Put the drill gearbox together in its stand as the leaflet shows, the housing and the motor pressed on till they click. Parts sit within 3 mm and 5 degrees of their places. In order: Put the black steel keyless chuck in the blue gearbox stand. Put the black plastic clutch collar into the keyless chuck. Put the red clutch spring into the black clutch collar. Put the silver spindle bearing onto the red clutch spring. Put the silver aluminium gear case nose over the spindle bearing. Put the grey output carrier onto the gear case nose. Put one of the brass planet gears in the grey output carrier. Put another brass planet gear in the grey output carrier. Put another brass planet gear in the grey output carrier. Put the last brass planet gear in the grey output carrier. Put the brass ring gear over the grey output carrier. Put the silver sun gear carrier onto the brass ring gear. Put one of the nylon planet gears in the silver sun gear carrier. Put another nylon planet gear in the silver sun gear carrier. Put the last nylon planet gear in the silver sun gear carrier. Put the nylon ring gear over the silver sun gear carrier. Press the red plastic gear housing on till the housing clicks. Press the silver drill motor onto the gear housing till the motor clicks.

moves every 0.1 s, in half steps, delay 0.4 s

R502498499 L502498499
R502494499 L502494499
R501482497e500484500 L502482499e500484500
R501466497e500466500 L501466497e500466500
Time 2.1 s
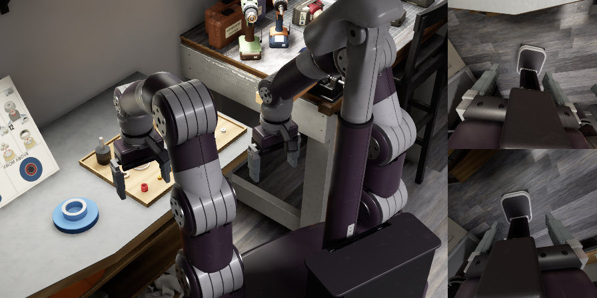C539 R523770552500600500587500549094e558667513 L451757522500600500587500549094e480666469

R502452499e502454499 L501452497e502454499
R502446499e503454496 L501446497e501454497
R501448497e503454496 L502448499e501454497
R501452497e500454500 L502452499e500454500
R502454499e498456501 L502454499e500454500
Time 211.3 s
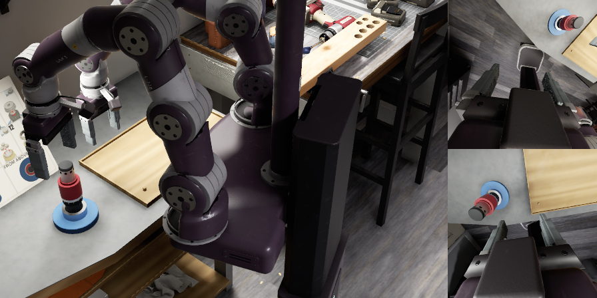C539 R417774591501600500565500576071e466667583 L409733518501600500536500593094e465642495

hold
hold
hold
hold
hold
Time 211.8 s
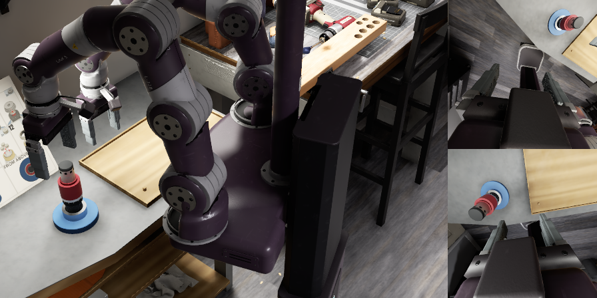C539 R417774591501600500565500576071e466667583 L409733518501600500536500593094e465642495

done
